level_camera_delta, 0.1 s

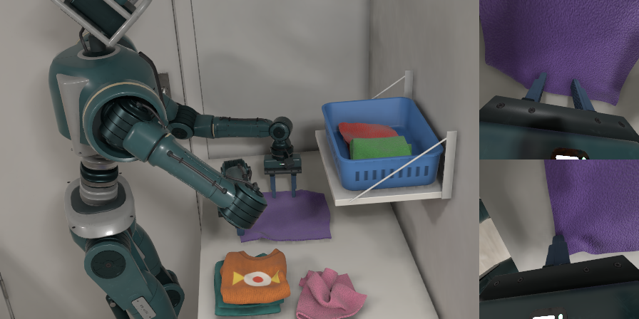R -80 1069 1548, 0 99 12, 100 0 3, 0. L 53 1069 1731, -1 99 -12, -100 -1 4, 48. Base. Camera 1845, -4 48 88, 100 8 0

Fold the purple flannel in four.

R502492499500500500540 L500502500500500500500 B500500500
